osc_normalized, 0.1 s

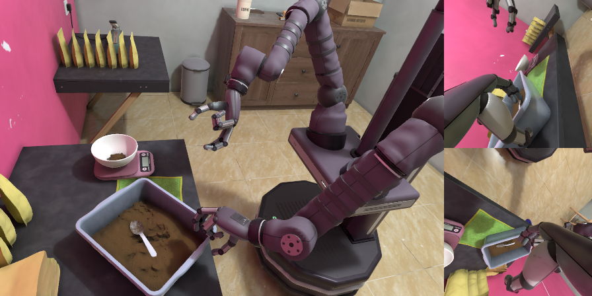R 659 19 261, 91 23 -35, -41 49 -77, 82, tips 13 7 140, 21 103 140, 4 103 141, -9 30 61, -21 31 56. L 670 275 81, 54 -13 -83, -44 80 -41, 60, tips 15 -4 139, 24 -79 140, 7 -80 140, -9 -32 70, -22 -32 63. Camera 824 692 735, -27 -74 -61, -96 25 13

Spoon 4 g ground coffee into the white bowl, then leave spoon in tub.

[0.000, 0.000, 0.000, 0.000, 0.000, 0.000, -0.43, 0.000, 0.000, 0.000, 0.000, 0.000, 0.000, 0.000, 0.000, 0.000, 0.000, 0.000, 0.000, 0.000, 0.000, 0.000, 0.000, 0.001, 0.021, 0.000, 0.000, 0.000, -0.05, 0.000, 0.000, 0.000, 0.000, 0.000, 0.000, 0.000, 0.000, 0.000, 0.000, 0.000, 0.000, 0.000, 0.000, 0.000]
